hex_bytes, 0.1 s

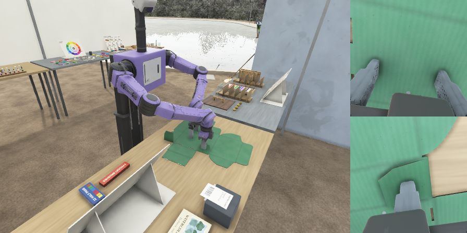R 192 714 923, 0 100 0, -47 0 -88, 0. L 145 720 1080, 1 100 0, -47 0 -88, 89. Base. Camera 1514, 1 48 88, 100 -3 0

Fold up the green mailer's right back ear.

80588A733800800800FFF8008008008008008000C1800800800
